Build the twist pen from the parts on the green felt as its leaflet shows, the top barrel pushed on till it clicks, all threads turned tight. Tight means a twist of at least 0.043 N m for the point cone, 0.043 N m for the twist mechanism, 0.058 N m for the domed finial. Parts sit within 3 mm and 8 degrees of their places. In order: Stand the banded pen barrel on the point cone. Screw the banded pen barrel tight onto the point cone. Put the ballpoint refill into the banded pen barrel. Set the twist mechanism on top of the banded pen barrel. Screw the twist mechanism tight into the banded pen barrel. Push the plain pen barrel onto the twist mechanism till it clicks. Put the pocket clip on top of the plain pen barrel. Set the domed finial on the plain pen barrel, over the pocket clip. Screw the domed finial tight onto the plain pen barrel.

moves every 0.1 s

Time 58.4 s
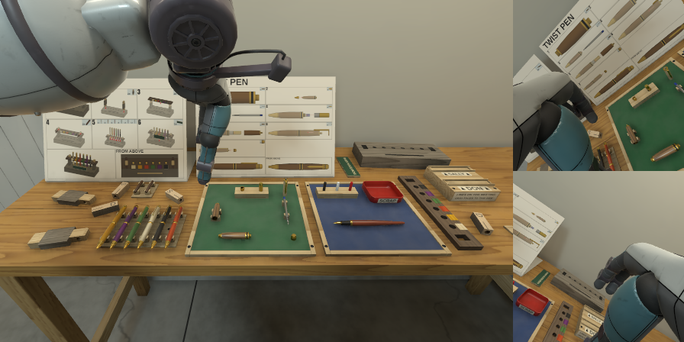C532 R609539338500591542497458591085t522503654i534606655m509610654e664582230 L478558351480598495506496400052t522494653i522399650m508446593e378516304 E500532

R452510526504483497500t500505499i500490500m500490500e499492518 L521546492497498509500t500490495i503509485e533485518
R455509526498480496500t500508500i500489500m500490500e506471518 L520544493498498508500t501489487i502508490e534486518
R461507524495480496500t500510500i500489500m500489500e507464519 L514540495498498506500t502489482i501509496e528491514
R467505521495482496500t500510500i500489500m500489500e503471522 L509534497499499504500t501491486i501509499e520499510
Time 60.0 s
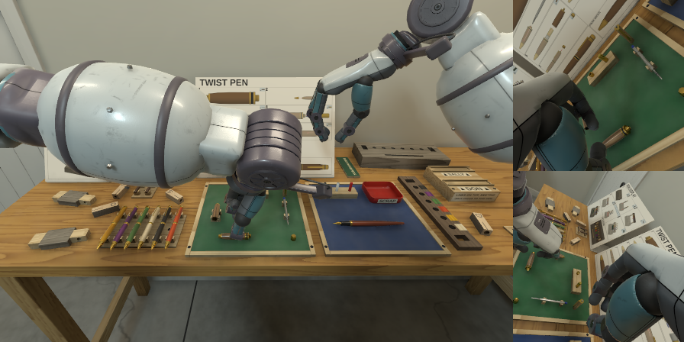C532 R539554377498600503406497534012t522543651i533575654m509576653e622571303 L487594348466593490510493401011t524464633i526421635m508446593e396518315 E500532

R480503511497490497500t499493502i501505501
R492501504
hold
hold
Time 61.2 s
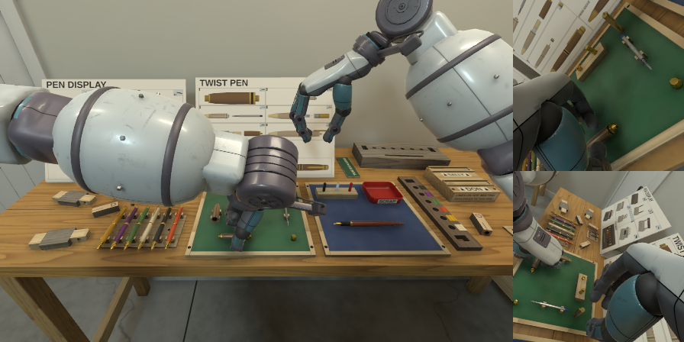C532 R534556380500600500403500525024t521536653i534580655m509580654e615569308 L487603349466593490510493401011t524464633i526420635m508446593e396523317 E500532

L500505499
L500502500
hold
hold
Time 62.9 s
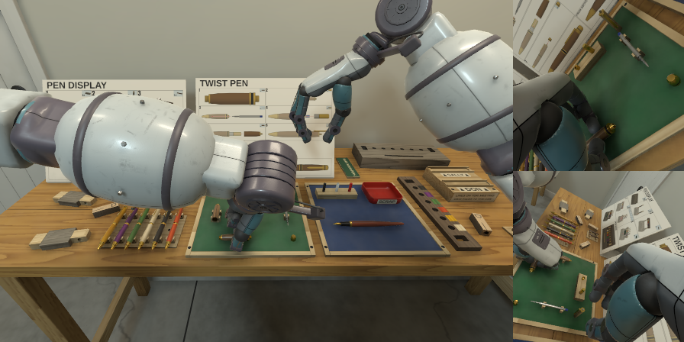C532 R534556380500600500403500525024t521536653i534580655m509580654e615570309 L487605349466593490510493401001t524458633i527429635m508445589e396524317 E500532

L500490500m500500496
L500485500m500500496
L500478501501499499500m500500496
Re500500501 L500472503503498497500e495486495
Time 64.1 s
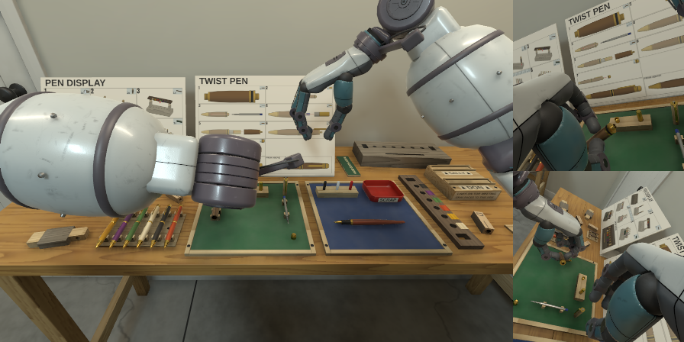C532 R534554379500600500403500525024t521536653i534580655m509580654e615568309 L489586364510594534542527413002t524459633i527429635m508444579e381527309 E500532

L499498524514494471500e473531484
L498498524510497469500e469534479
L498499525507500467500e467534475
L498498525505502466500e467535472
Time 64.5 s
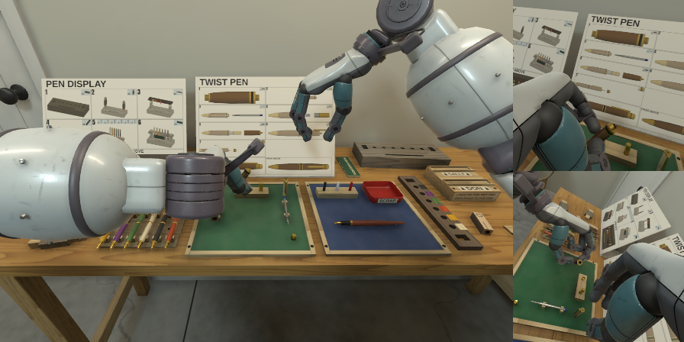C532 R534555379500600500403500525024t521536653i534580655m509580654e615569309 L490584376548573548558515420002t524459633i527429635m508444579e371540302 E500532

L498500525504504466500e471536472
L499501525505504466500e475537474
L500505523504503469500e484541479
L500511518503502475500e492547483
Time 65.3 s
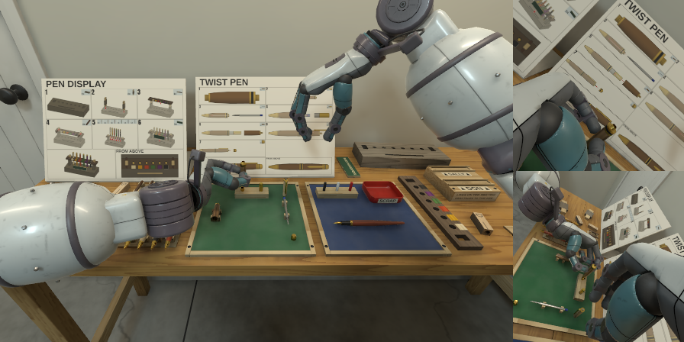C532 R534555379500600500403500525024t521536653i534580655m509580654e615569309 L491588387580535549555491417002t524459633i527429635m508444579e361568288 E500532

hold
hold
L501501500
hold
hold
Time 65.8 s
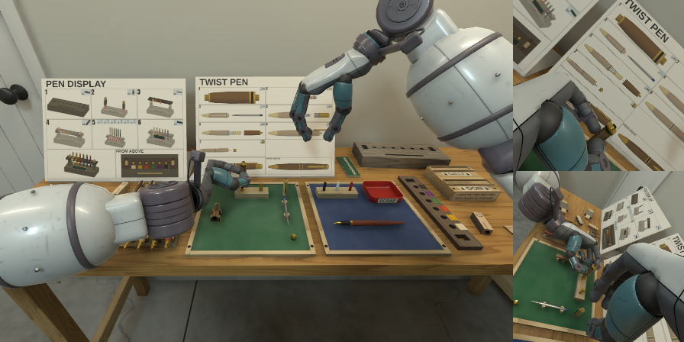C532 R534555379500600500403500525024t521536653i534580655m509580654e615569309 L491589387580534549555490417002t524459633i527429635m508444579e361568288 E500532

L499502500501500499500
L498504501503500499500e499514494
L497505501503500498500e500520492
L497504502503500498500e500520492
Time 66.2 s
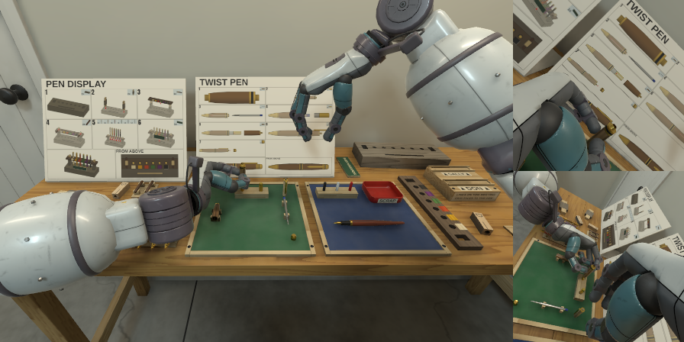C532 R534555379500600500403500525024t521536653i534580655m509580654e616569309 L490590388581531550554492417002t524459633i527429635m508444579e361573286 E500532

hold
hold
L500500500501500500500
hold
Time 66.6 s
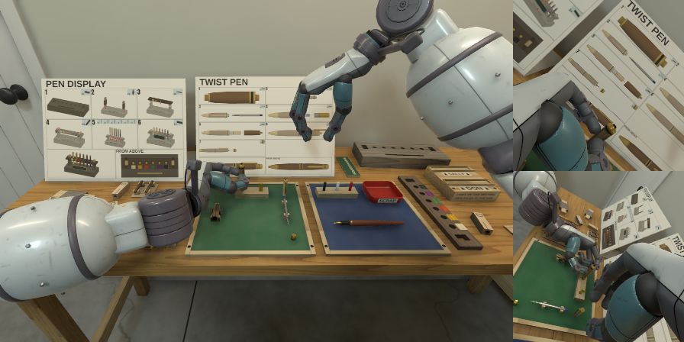C532 R534555379500600500403500525024t521536653i534580655m509580654e615569309 L490590388581530550554493416002t524459633i527429635m508444579e361575285 E500532

hold
hold
L500501500
L500502500e501508498
L500503500e502512496
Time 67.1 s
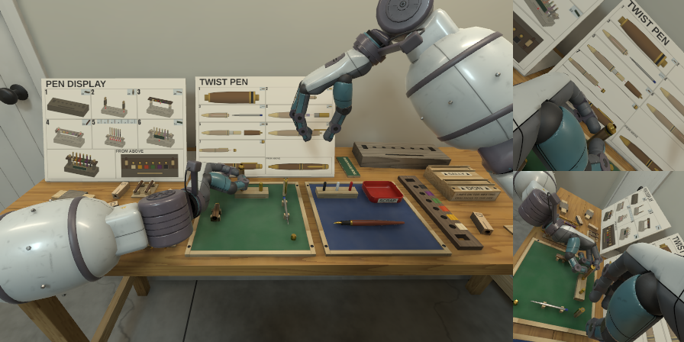C532 R534555379500600500403500525024t521536653i534580655m509580654e615569309 L490591388581530550554493416002t524459633i527429635m508444579e361576285 E500532

L500503500e502512496
Le501507498
hold
hold
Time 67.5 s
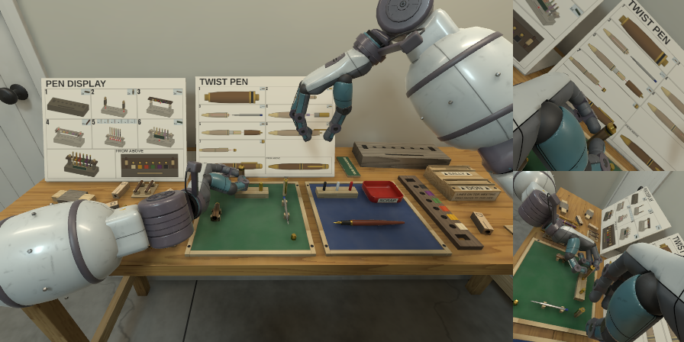C532 R534555379500600500403500525024t521536653i534580655m509580654e615569309 L490591388581530550554493416002t524459633i527429635m508444579e361580284 E500532

hold
hold
L500501501500506500500t501494498i501506497e497501495
L500501502500512500500t501493498i501507497
L499502503499519500500
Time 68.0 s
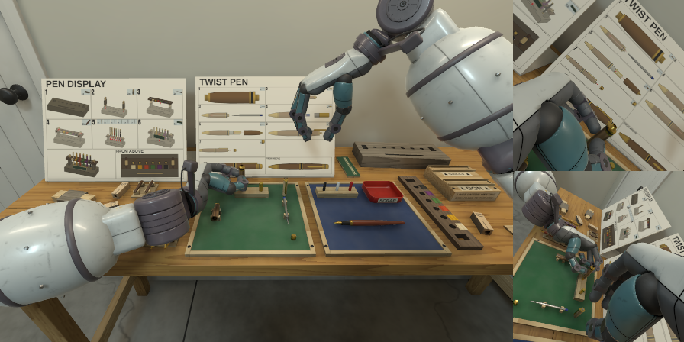C532 R534555379500600500403500525024t521536653i534580655m509580654e615569309 L490591388585530544548493413002t525459633i527429635m508444579e360579282 E500532

L500502503499524500500
L500501503500523500500
L500501502500520500500
L500501502500518500500
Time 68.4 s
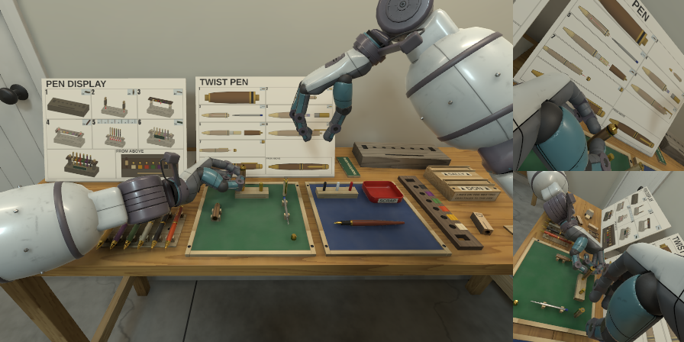C532 R534555379500600500403500525024t521536653i534580655m509580654e616569309 L491591388594530517520493402002t525459634i527429635m508444579e356567282 E500532

L500501502500516500500
L501501502500514500500
L500501502500510500500
hold
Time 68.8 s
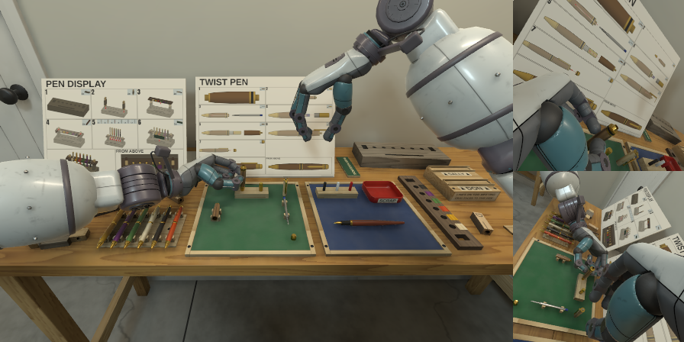C532 R534555379500600500403500525024t521536653i534580655m509580654e615569309 L491591388596530499501493400002t525459634i527429636m508444579e357548288 E500532

hold
hold
Rt500501500i500498500m500499500 L500501500499500501500t500495498i501504498
Rt500503500i500499500 Lt500498499i500501499
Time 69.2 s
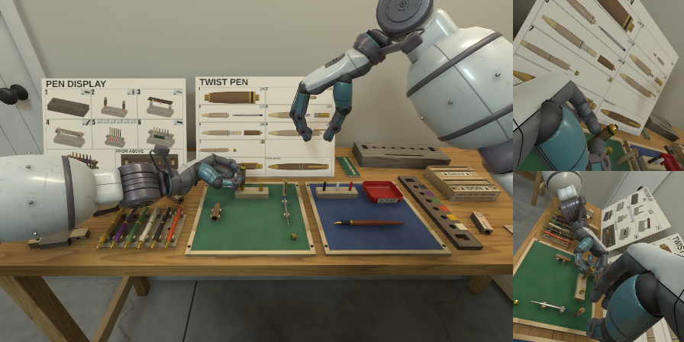C532 R534555379500600500403500525024t521536653i534580655m509580654e615569309 L490591388595530498500493400002t525459634i527429636m508444579e358546289 E500532

Rt501509498i499496499m500497499 Lt500501500i500499500
Rt500501500i500499500m500501500
Rt500498500m500500501 Lt500502500i500499500
Ri500501501 L500499500t500502500i500498500
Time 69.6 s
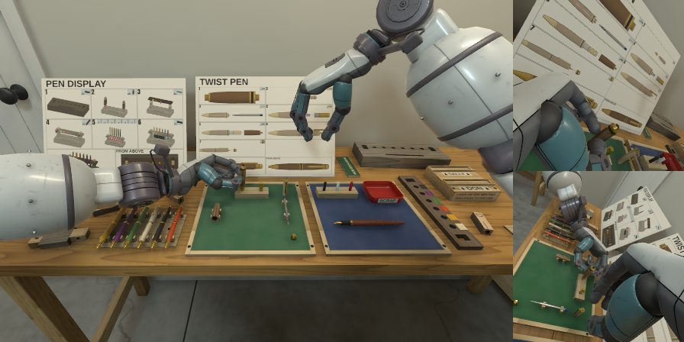C532 R534555379500600500403500525018t522540653i533577654m509579654e615569309 L490592388595530498500492400003t525460634i527429636m508444579e358545289 E500532

Ri500501500 Lt500504500i499496500
Lt500506500i499492500m500501505
Li499492500m500500507
Lt499502500m500500507
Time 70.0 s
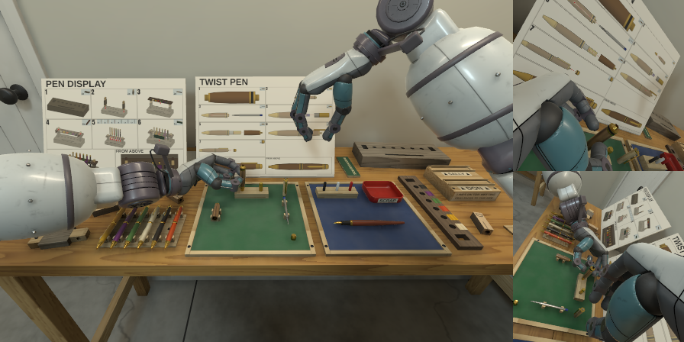C532 R534555379500600500403500525021t521538653i533579654m509579655e615569309 L490592388595530498500492400011t525465634i526422635m508445582e358545289 E500532

Lm500500507
Lm500501506
R498500501500499500500 Lm500501505
R489503502500497500500 Lm500500503
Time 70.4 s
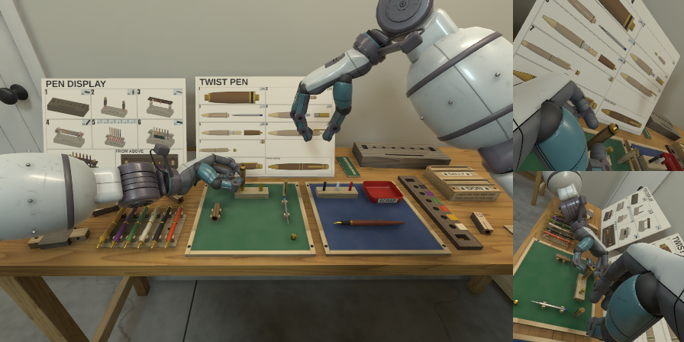C532 R534555379500600500403500525021t521538653i533579654m509579655e615569309 L490591388595530498500492400013t524466634i526419636m508446591e358545289 E500532

R477507504500494500500
R465511506500490500500 L497499500
R457513508500487500500 L493499501
R453513508500486500500 L489498500500498501500
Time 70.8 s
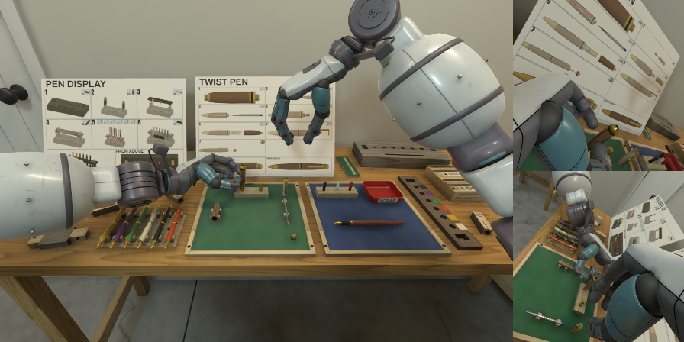C532 R522558382500600500401500513021t521538653i533579654m509579655e606570314 L489591388595530498500492400013t524466634i526419636m508446593e357544289 E500532

R452513508500486500500 L488500499500497503500
R453513508500487500500 L489503498499494505500
R453514508500487500500 L492505498498492507500
R454516508501487500500 L495507498498493507500e496505495
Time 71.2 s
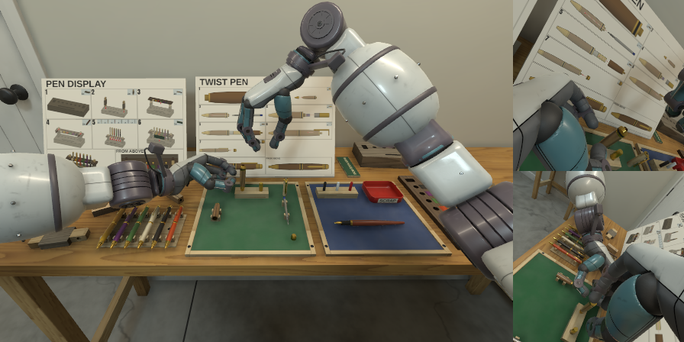C532 R505563385500600499400500496021t521538653i533579654m509579655e589570321 L485592388594535503506492401013t524466634i526419636m508446593e354545285 E500532

R458518507501488500500 L497504499499495505500e498503497
R474521505501492500500 L499503499499497503500e499500499
R490522502 L500501499
R500516500
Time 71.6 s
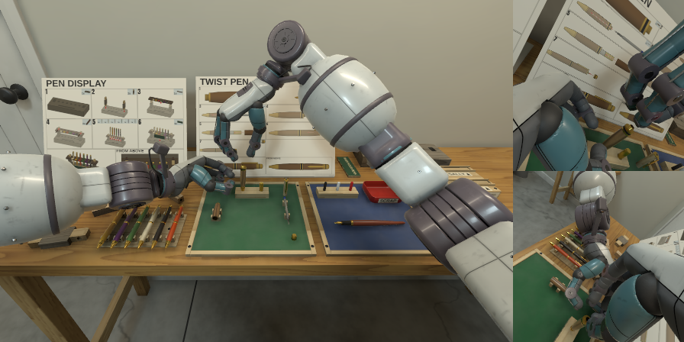C532 R492571387501600500402501482021t521538653i533579654m509579655e580571323 L484594387591541508513490401013t524466634i526419636m508446593e354546284 E500532

R501505500500500501500
R500500500
hold
hold
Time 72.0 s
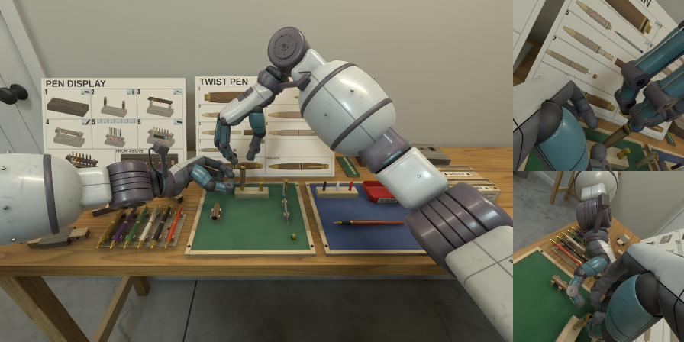C532 R491573387500600500402500482021t522538653i533579654m509579655e580572323 L484594387591541508513490401013t524466634i526419636m508446593e354545285 E500532

R501501500500494500500
R501502500500485500500
R500505500500473500500e484482508
R499507500500463500500e484464511
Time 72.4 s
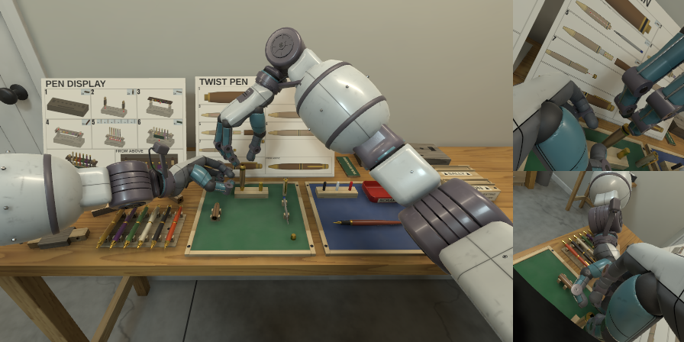C532 R492574387500600500407500464021t522538653i533579654m509579655e576570324 L484594387591541508513490401013t524466634i526419636m508446593e354545285 E500532

R500507500500458499500e484449512
R501507501500457499500e479444512 L500500500
R502507501500468500500e482459509
R501508501499483500500e491477503
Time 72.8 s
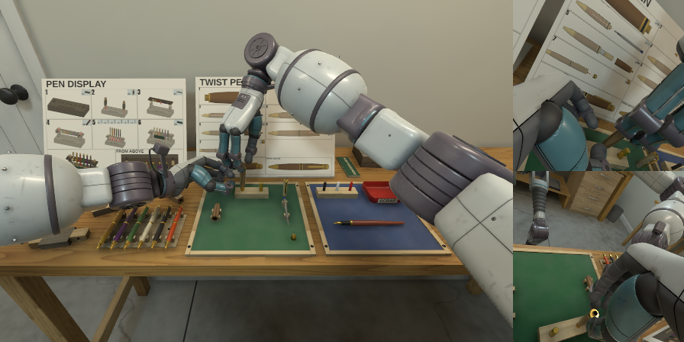C532 R492577387500600500439500420021t522538653i533579654m509579655e569551328 L484594387591541508513490401013t524466634i526419636m508446593e354546285 E500532

R501508500e500491500
R501506500e502494500
R500504500e503497499
hold
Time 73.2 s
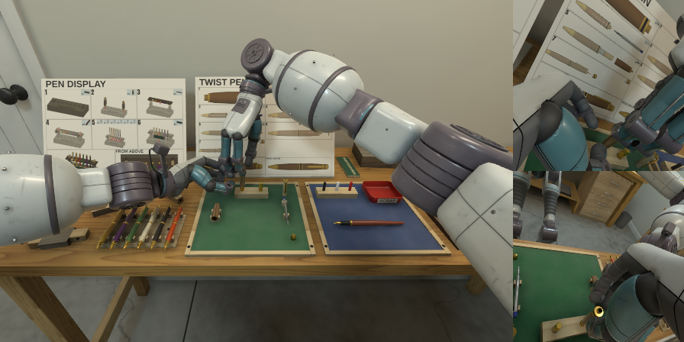C532 R492580387500600500443500418021t522538653i533579654m509579655e569548328 L484594387591541508513490401013t524466634i526419636m508446593e354546285 E500532

hold
R500500500
hold
Rt500501500i500499500m500497499
Rt500504500i500496500m500495499
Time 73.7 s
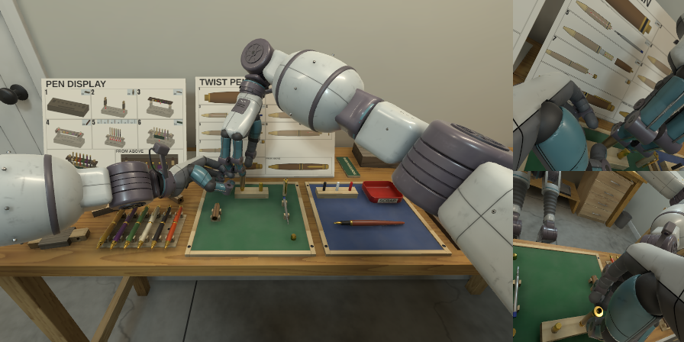C532 R492580387500600500443500418019t522538653i533578654m509577654e569548328 L484594387591541508513490401013t524466634i526419636m508446593e354546285 E500532

R501501501i500496500m500495500e502494500
Rt500503500i500495500m500496500e503491500
Rt500503500i500495500m500496500
Rt500503500i500495500m500495500
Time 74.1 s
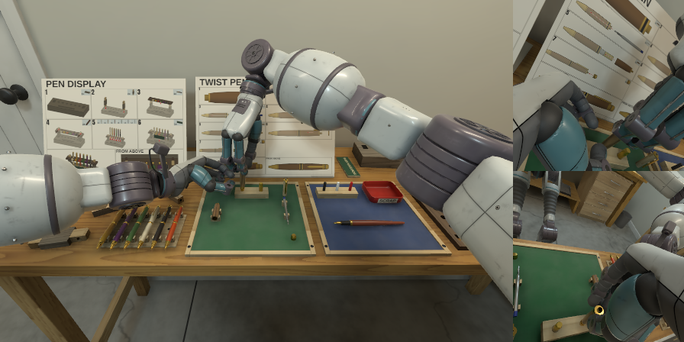C532 R492580388500600500443500418009t522543653i534572655m509572654e570546329 L484594387591541508513490401013t524466634i526419636m508446593e354546285 E500532

Rt500503500i500495500m500501500
R500500500t500499500i500495500
R500500500501503500500t500501499i500499499m500498499
R500500500501515500500t500505499i499498499m500495499e519503497
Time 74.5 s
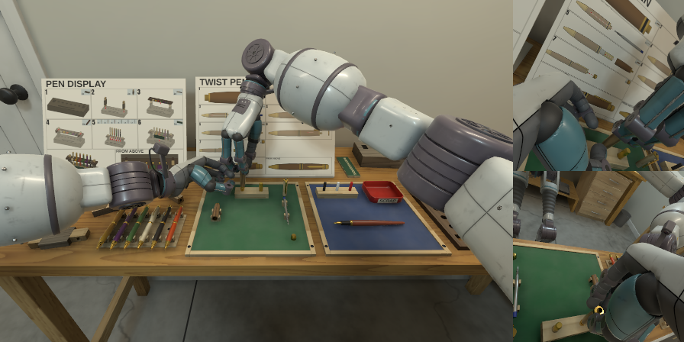C532 R492580388500600500440500420007t522543653i534569654m509572654e571546328 L484594387591541508513490401013t524466634i526419636m508446593e354546285 E500532

R500501500500531500500t500505499i499499499
R501502500500546500500
R501503499500554501500t500506499i499497499
R500502499501556501500t501507498m500497499
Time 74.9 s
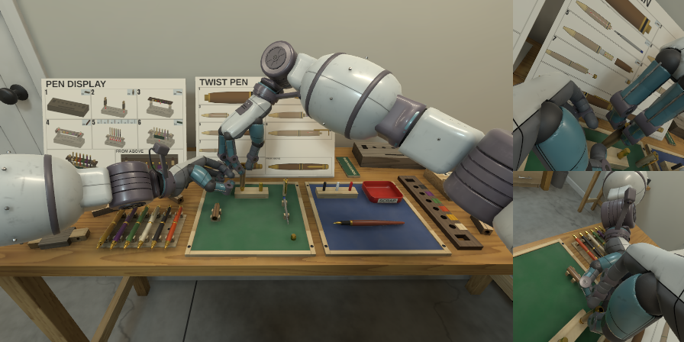C532 R492581387502600500405501470005t521544653i533568654m509571654e588550324 L484594387591541508513490401013t524466634i526419636m508446593e354546285 E500532

R499502499501554502500t501508498m500496499e558485479
R499502499501550502500t501509497i500496498m500495498e550467480
R500501499501544502500
R499502499501540501500e525476487
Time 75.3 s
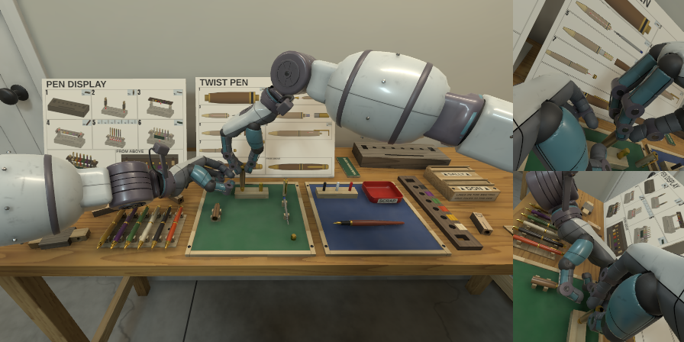C532 R492581387501600500404501529004t522545653i534568654m509571654e607541317 L484594387591541508513490401013t524466634i526419636m508446593e354546285 E500532

R499502499501539501500i499497499
R499502499501539501500
R499502499501539501500e501480498
R499502500500540500500
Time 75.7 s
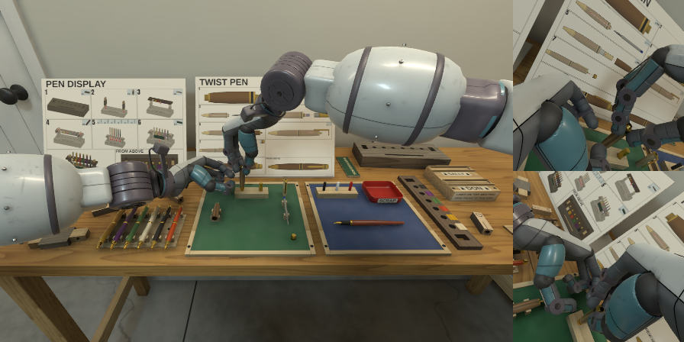C532 R491581387500600500437500578004t522545652i534568654m509570654e610533315 L484594387591541508513490401013t524466634i526419636m508446593e354546285 E500532

R499502500500542500500
R499502500501544500500e479486509
R499502500501547499500
R498502500500553499500e457485517
